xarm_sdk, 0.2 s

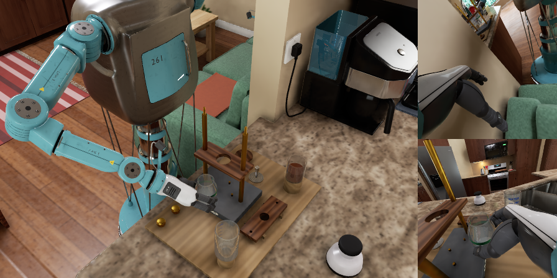R 508 -263 102, 17 75 -64, 97 -22 0, 53, tips 15 11 125, 21 79 126, 4 79 125. L 200 510 81, 0 0 -100, -64 77 0, 96, tips 15 12 123, 21 -106 124, 4 -106 125. Base. Camera 977 -808 938, -48 58 -66, 77 63 -1
right.set_servo_cartesian([508.3, -263.0, 102.3, -179.8, -50.0, 77.0])
right.set_gripper_position(466)
right.move_thumb(14.7, 11.4, 124.7)
right.move_index(21.5, 78.9, 125.6)
right.move_middle(3.7, 79.1, 125.4)
left.set_servo_cartesian([200.3, 509.6, 80.5, 179.9, 0.0, -140.0])
left.set_gripper_position(850)
left.move_thumb(15.2, 12.0, 123.1)
left.move_index(21.2, -105.7, 124.2)
left.move_middle(4.1, -106.2, 125.3)
base.move(0.0, 0.0, 0.0)

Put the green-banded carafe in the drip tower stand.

right.set_servo_cartesian([507.2, -260.6, 102.4, -179.8, -50.0, 82.9])
right.set_gripper_position(335)
right.move_thumb(16.4, 38.4, 119.9)
right.move_index(20.6, 61.5, 122.5)
right.move_middle(4.1, 68.7, 123.2)
left.set_servo_cartesian([200.4, 509.7, 80.4, 179.9, 0.0, -140.0])
base.move(-0.2, -0.1, 0.0)
